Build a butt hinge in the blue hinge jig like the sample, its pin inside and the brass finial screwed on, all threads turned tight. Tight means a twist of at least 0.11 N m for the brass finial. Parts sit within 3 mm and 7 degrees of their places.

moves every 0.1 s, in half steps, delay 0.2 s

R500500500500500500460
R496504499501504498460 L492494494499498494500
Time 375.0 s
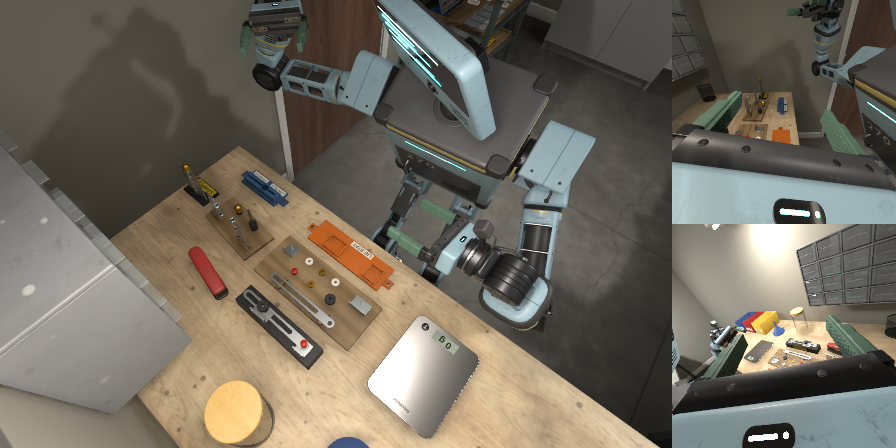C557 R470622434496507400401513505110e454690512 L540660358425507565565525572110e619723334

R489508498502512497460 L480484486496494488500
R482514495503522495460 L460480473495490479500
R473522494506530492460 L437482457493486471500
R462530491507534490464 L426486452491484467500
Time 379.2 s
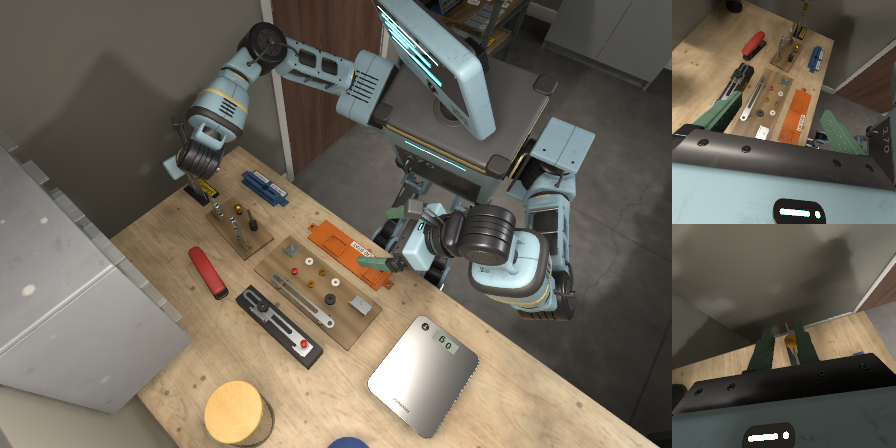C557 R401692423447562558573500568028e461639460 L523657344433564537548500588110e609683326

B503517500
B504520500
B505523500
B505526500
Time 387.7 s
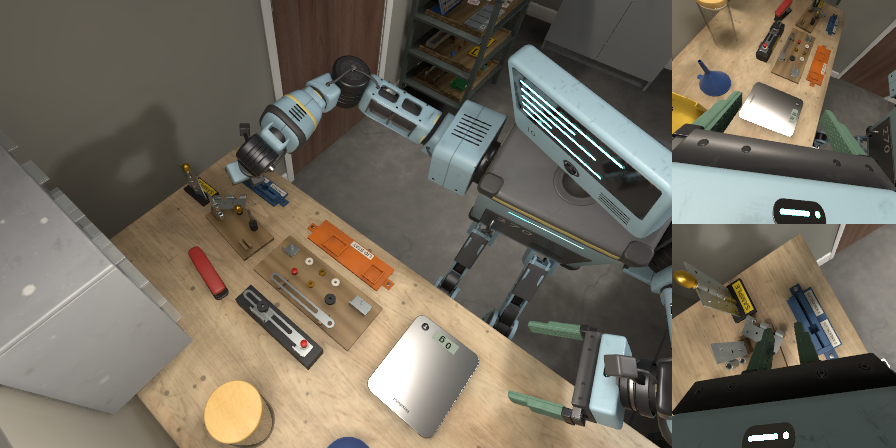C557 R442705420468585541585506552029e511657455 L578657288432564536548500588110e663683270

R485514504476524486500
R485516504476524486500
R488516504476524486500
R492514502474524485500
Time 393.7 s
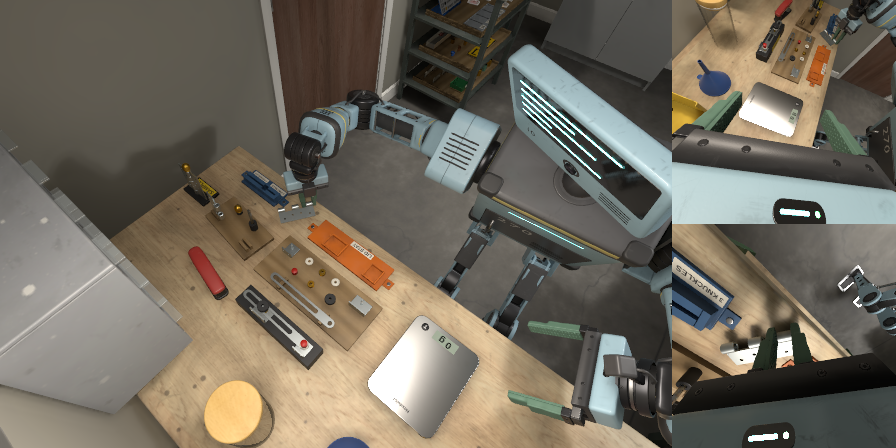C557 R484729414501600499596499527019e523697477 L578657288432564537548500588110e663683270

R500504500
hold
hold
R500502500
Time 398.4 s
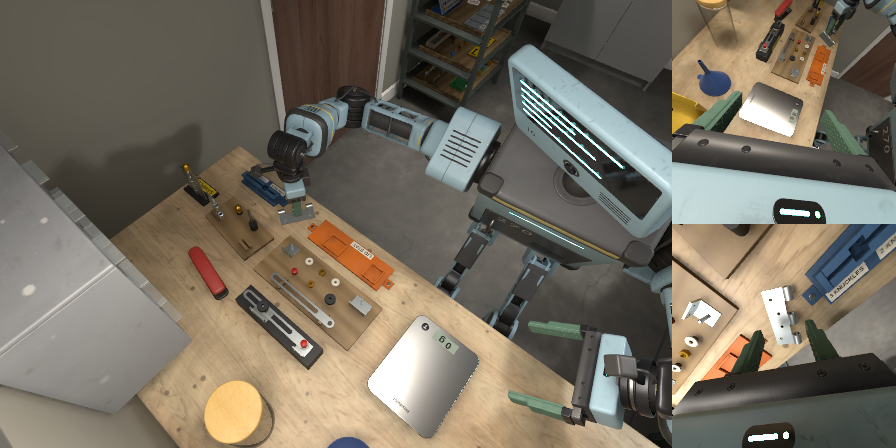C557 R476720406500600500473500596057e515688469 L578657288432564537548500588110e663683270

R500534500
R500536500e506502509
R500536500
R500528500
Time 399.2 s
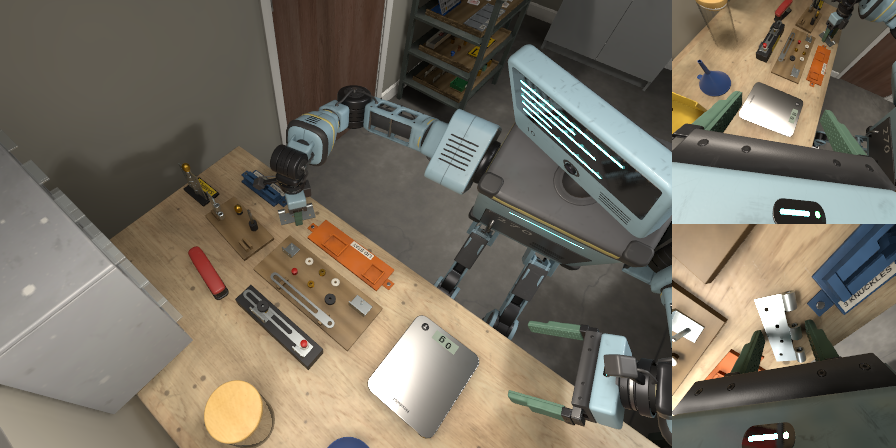C557 R476732406500600500473500596057e517690471 L578657288432564536548500588110e663683270

R500502500500500500460
R500502500500500500460
R500502500500500500460
R500502500500500500490
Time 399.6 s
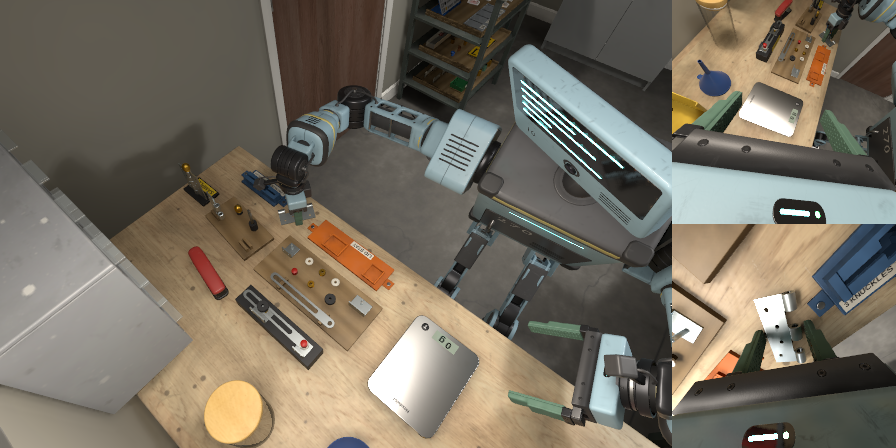C557 R476732406499600500473500596047e517690471 L578657288432564537548500588110e663683270

R500502500500500500490
R500502500500500500490
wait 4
R500494500
R500482500
R500458500
R500440500
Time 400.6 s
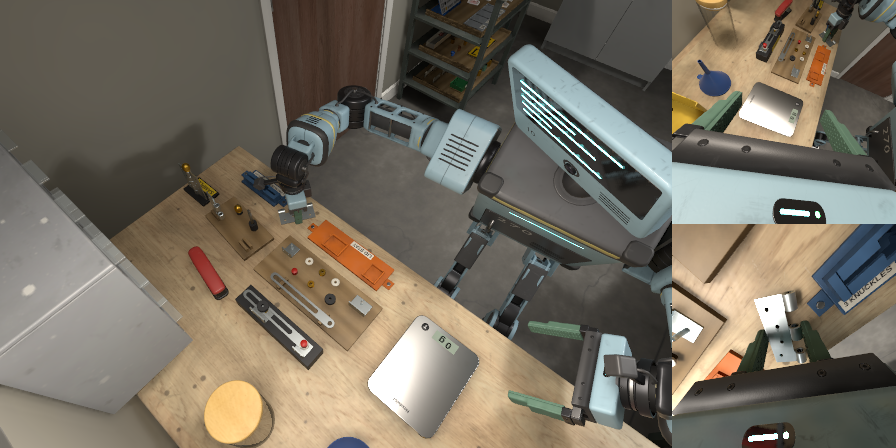C557 R476731406499600500473500596046e517690471 L578657288432564537548500588110e663683270

R499450502497498505500
R495472504493496510500
R491484506488492518500
R489486509480490525500
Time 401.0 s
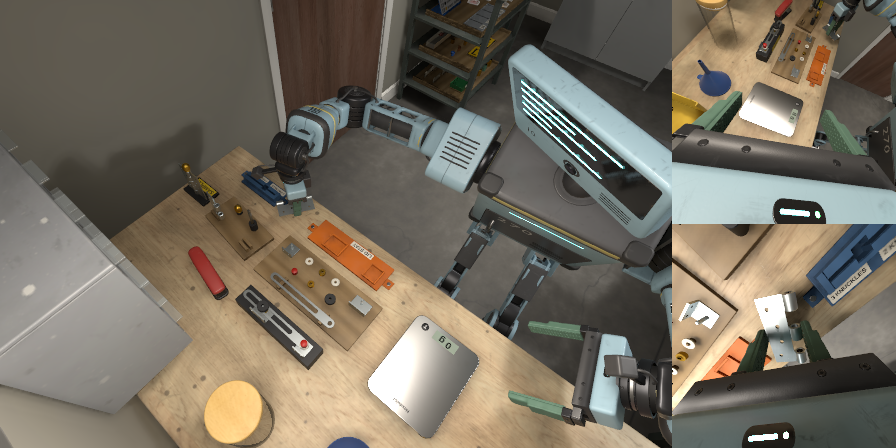C557 R476721406497600498472501596046e516689470 L578657288432564537548500588110e663683270

R488484511478488529500
R487484515480488530500
R485484519480488530500e543546532
R484482523478488529500
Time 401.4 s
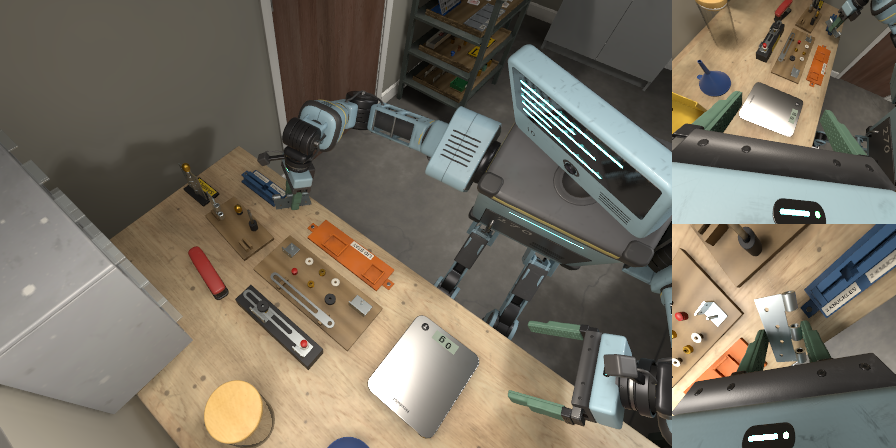C557 R473718408479596483464508593046e522697476 L578657288432564537548500588110e663683270

R485482526481488528500
R483484525480488530500
R483486525478488529500
R485486526478488529500
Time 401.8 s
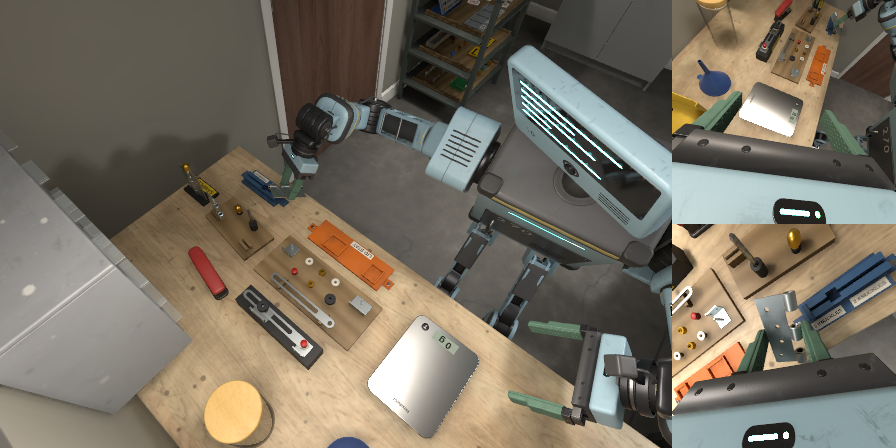C557 R470714414461586466453513587046e532707482 L578657288432564537548500588110e663683270

R486484527480488530500
R486486527481488528500
R485486526481488528500
R486488527480488530500
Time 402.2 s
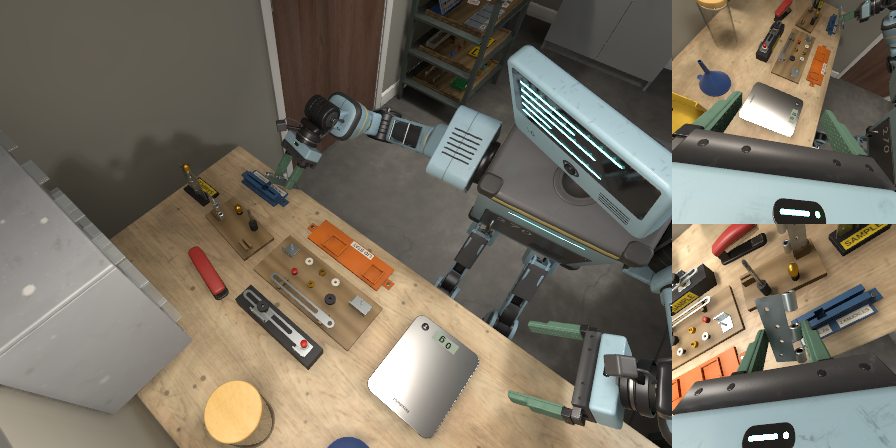C557 R466711420448569450442514580046e543720484 L578657288432564537548500588110e663683270

R486488527478488529500
R486490527478488529500
R489490524480488530500
R492492522480488530500
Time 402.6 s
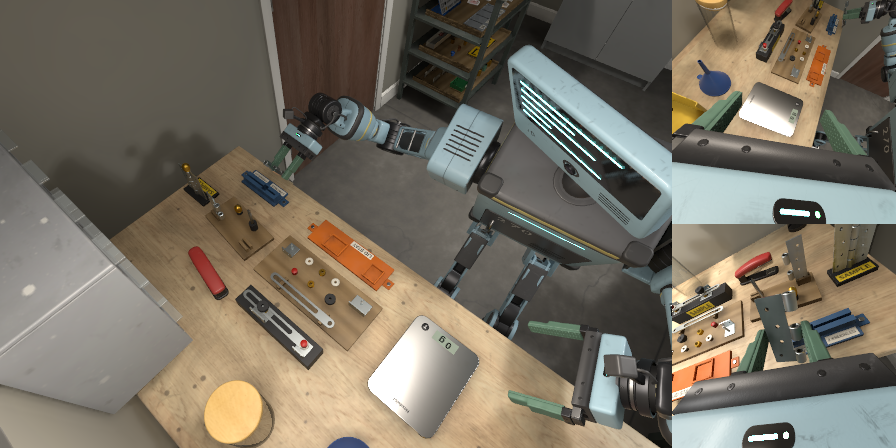C557 R463709425441547435432513572046e552731481 L578657288432564537548500588110e663683270

R492494519480488530500
R494496515478488529500
R495498511478488529500
R497498508481488528500
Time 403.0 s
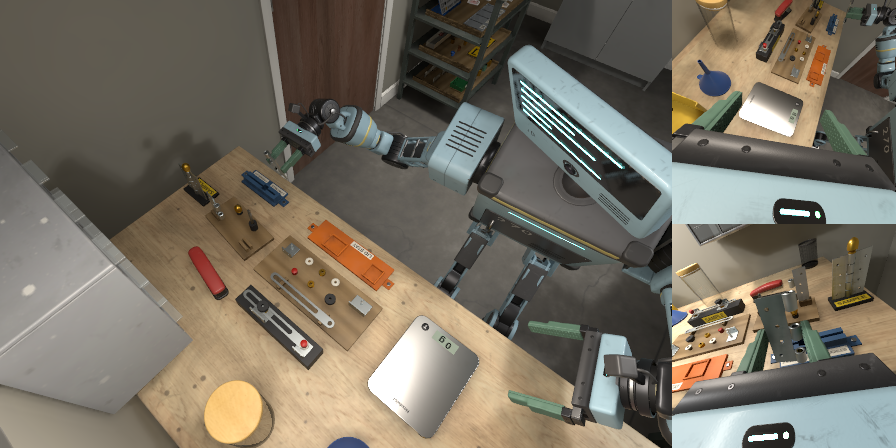C557 R461707430439522424423507564046e557740475 L578657288432564536548500588110e663683270

R501500503485490521500
R502502501491494513500
R500502500495498507500
hold
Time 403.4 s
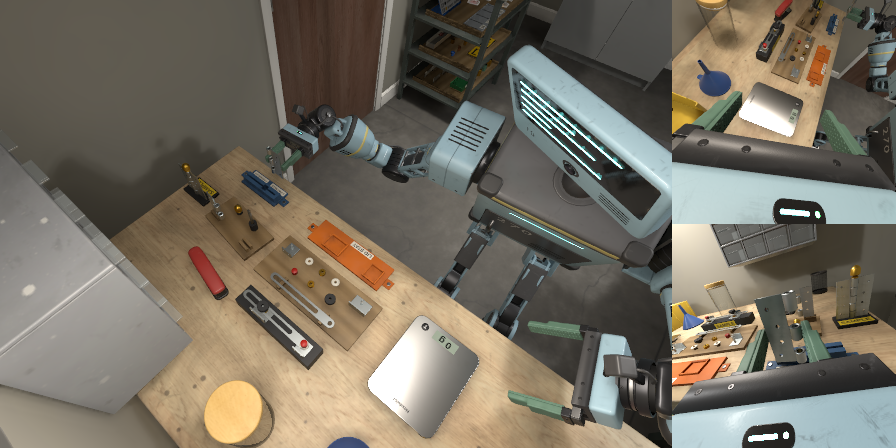C557 R461707431443501418418501557046e557747467 L578657288432564536548500588110e663683270

hold
hold
R495500489
R486500478
R478502468
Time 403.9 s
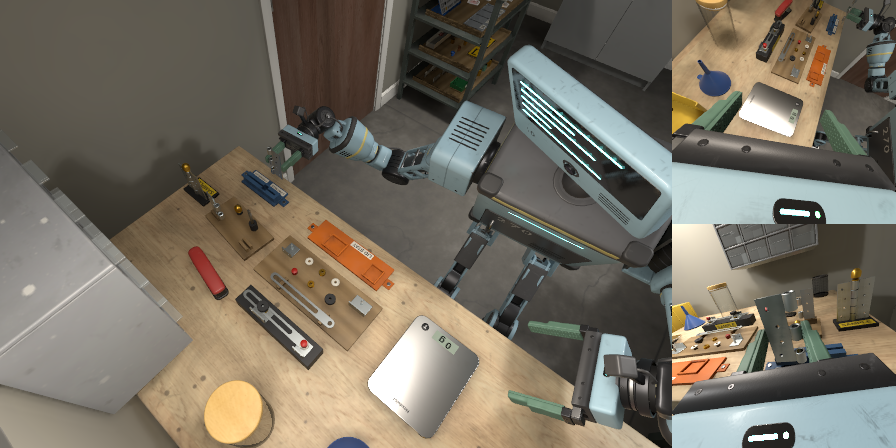C557 R461707432443499418418500557046e557748465 L578657288432564536548500588110e663683270

R476508461500498500500
R478512465
R484516474
R492518487
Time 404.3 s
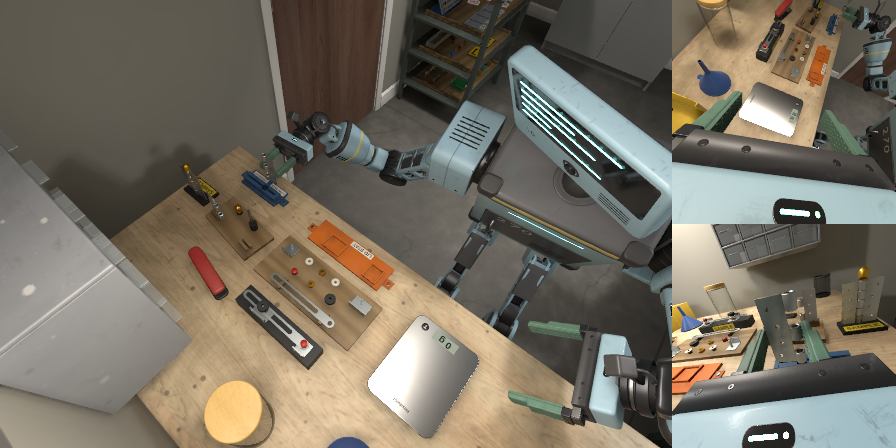C557 R456709424444499417417500556046e553748463 L578657288432564536548500588110e663683270

R498518496
R502514501
R502510501
hold
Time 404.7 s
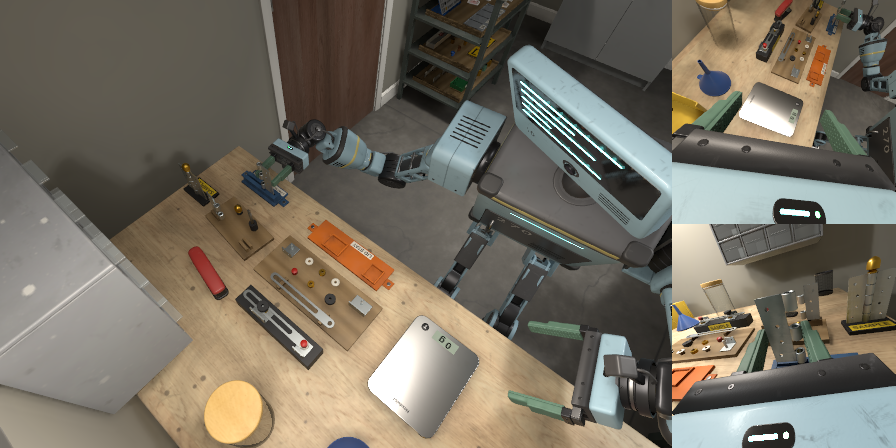C557 R454712421444499417417500556046e554749462 L578657288432564536548500588110e663683270

hold
R500498500
R500492500
R502490501
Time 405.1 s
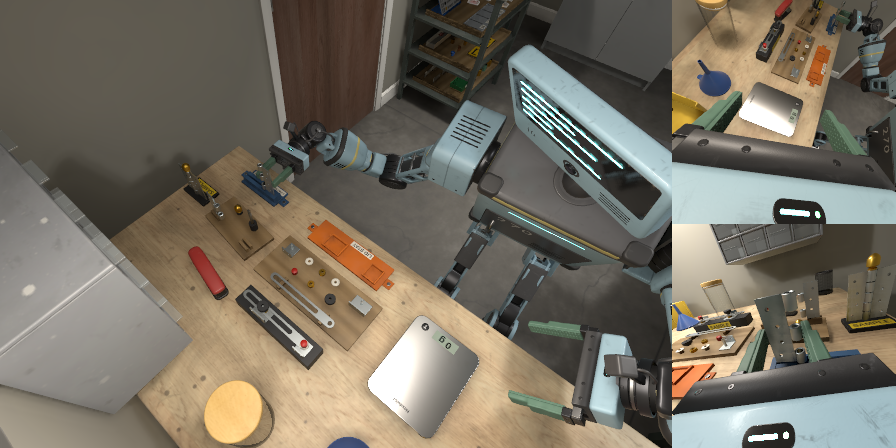C557 R455713422444499417417500556046e554749461 L578657288432564537548500588110e663683270

hold
R502500501
R502504501
R500506500
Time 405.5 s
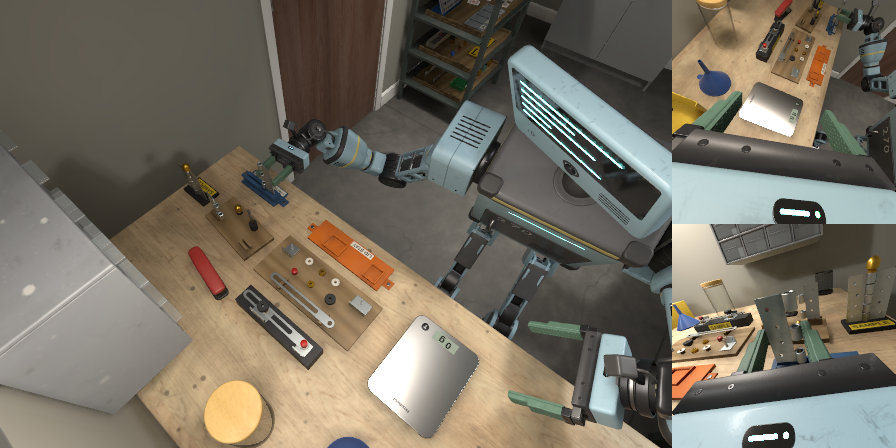C557 R455712422444500417417500556046e554749462 L578657288432564537548500588110e663683270

R500504500
R500502500
hold
hold
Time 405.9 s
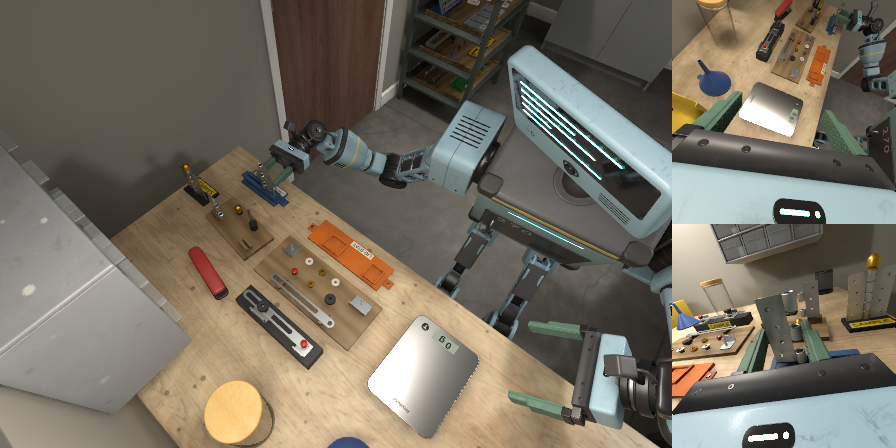C557 R455713422444500417417500556046e554749462 L578657288432564537548500588110e663683270

R500502500
Re498502492
R500502500
hold
hold
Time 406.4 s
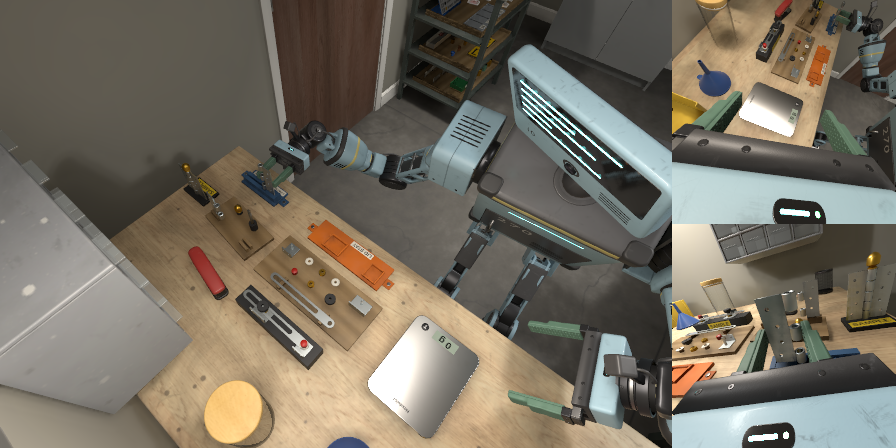C557 R455713422444499417417500556046e554749461 L578657288432564537548500588110e663683270

hold
R500504500
hold
R500506500
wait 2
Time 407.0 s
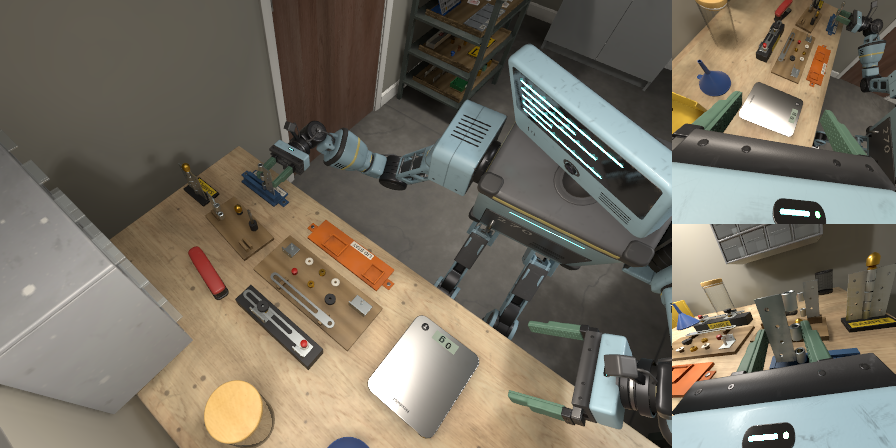C557 R455713422444499417417500556046e554750460 L578657288432564537548500588110e663683270

R501506498501496498500
R501506498501492498500
hold
R501498498
R500496500500506500500
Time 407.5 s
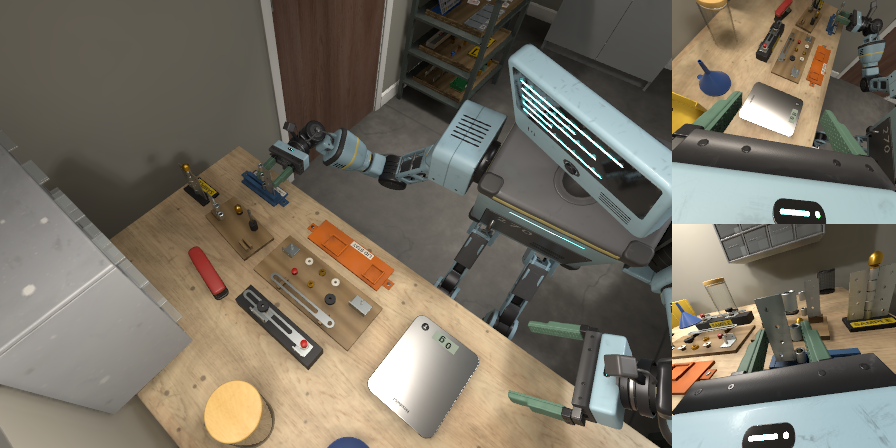C557 R455714422447499415415500553046e553749461 L578657288432564537548500588110e663683270

R500496500499514502500
R500498500499512502500
R500498500500506500500
R500500500500500500500
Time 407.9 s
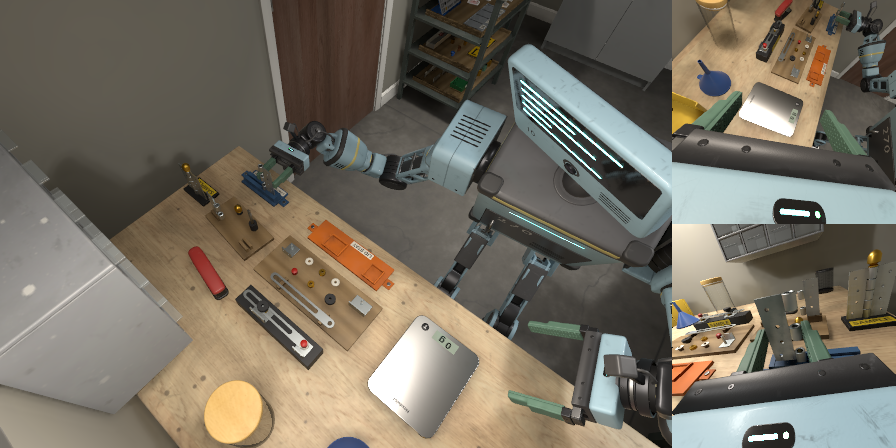C557 R455714422444499417417500556046e555750460 L578657288432564536548500588110e663683270

R503500499500496500500
hold
hold
R500498500
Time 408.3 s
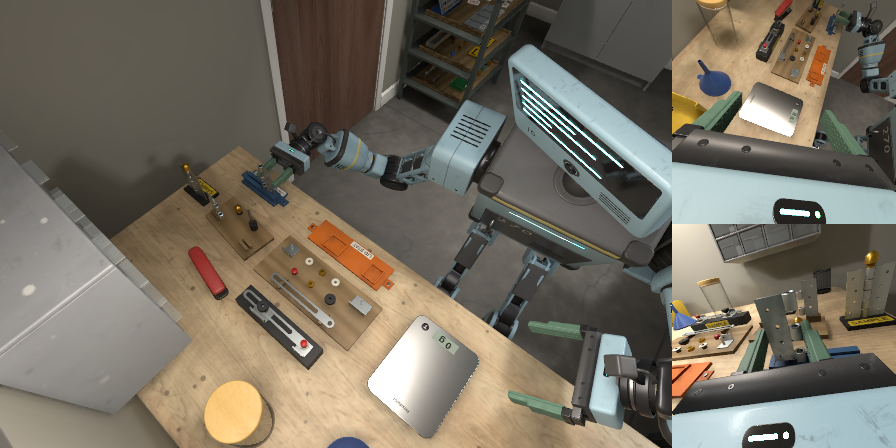C557 R455714422443499418418500557046e555750460 L578657288432564536548500588110e663683270

hold
hold
R500502500
R500504500
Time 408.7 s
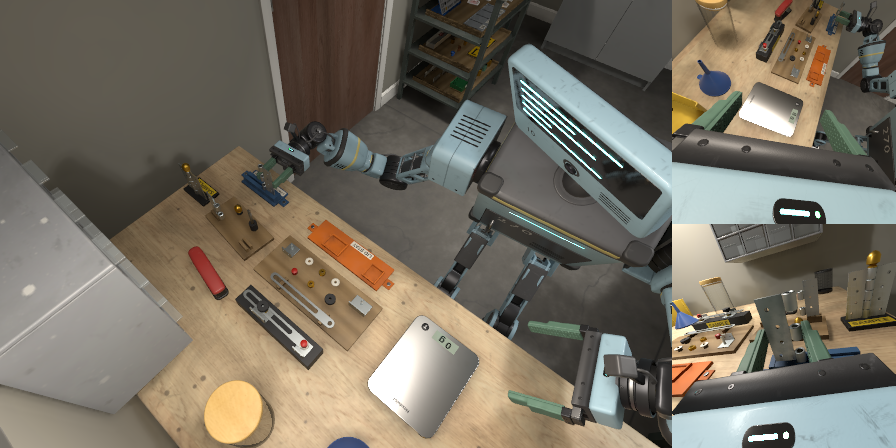C557 R455714422444500417417500556046e555750461 L578657288432564537548500588110e663683270

hold
hold
R500500500500498500500
hold
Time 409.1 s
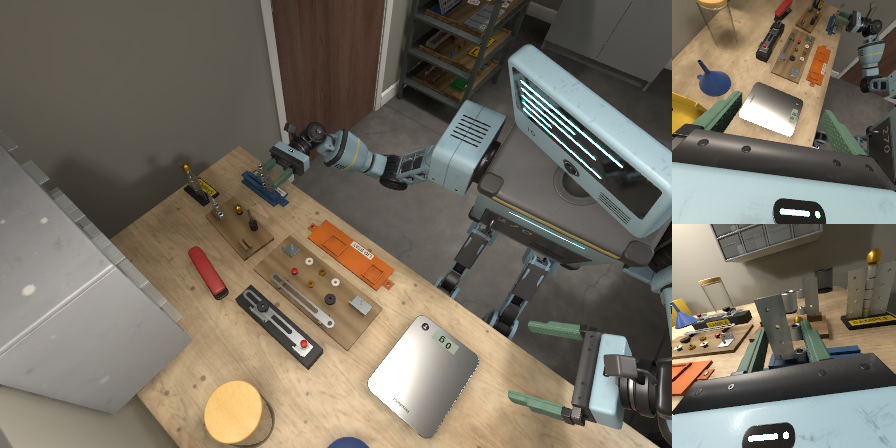C557 R455715422444500417417500556046e555750460 L578657288432564537548500588110e663683270

hold
R501504498
R501510498
R502512501
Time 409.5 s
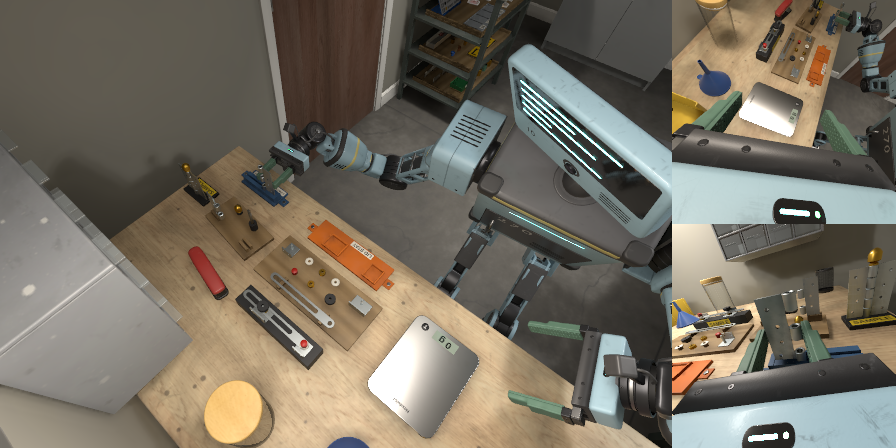C557 R455715422445500417417500555046e554749461 L578657288432564537548500588110e663683270

R502512501
R500508500
R500504500500500500511
hold
